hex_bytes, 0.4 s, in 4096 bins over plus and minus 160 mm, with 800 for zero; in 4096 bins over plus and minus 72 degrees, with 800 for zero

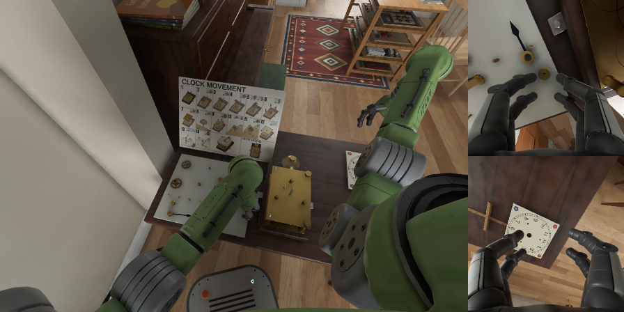R 485 542 474, 0 100 0, -21 0 98, 69, tips 18 -43 146, 18 43 147, -18 43 147, -18 -43 147. L 28 709 261, 0 100 -1, 77 0 -64, 29, tips 18 23 147, 18 -23 147, -18 -22 147, -18 23 147. Base. Camera 746, 0 82 57, 100 0 0

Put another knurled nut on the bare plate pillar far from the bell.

80080080080080080072F80080080080080080080080080080080080080F7E989D8028017C7C3E800800800800800800800800800800800800800800800
